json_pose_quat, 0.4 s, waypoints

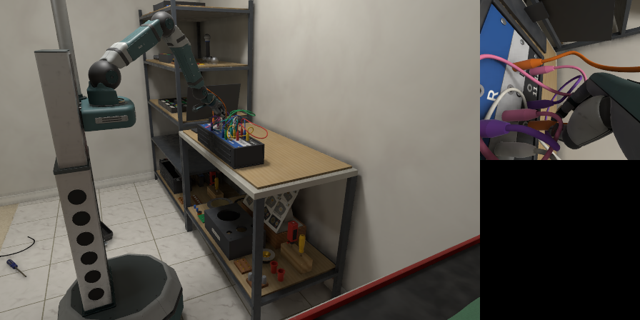R 655 241 944, 51 -21 -83, 57 81 14, 0, tips 12 38 123, 17 56 124, 7 45 62. Base. Camera -4 -1337 1339, 40 85 -35, 90 -43 0
{"arm": {"position": [0.655, 0.241, 0.944], "rotation": [0.290, 0.306, 0.907, -0.020], "gripper": 0.000, "thumb": [0.012, 0.038, 0.123], "index": [0.017, 0.056, 0.124], "middle": [0.007, 0.045, 0.062]}, "base": [0.000, 0.000, 0.000]}

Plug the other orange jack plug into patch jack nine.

{"arm": {"position": [0.654, 0.241, 0.944], "rotation": [0.291, 0.306, 0.906, -0.021], "gripper": 0.011, "thumb": [0.016, 0.028, 0.125], "index": [0.015, 0.066, 0.126], "middle": [0.007, 0.044, 0.070]}}
